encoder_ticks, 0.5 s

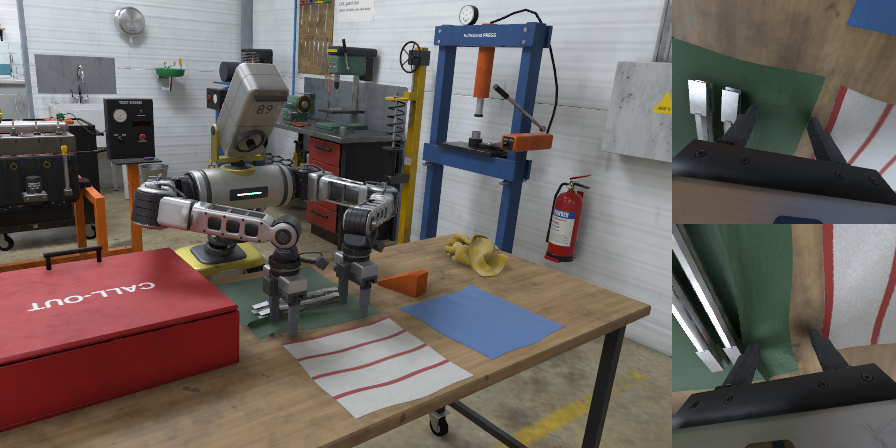R joints 101 25 -103 77 -79 84 -39, 521 -120 19, 0 0 -100, 100 0 0, 69. L joints 90 18 -86 72 89 -93 -35, 522 70 19, 0 0 -100, 100 0 0, 69. Torso joints 254. Base. Camera 1460 -672 573, -78 56 -28, 57 82 5
3195,2330,872,2929,1154,3000,1603,69,3073,2249,1067,2871,3061,984,1645,69,254,0,0,2048

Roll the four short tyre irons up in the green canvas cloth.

3198,2340,872,2946,1152,2999,1611,40,3072,2254,1067,2881,3061,984,1650,69,254,0,0,2048
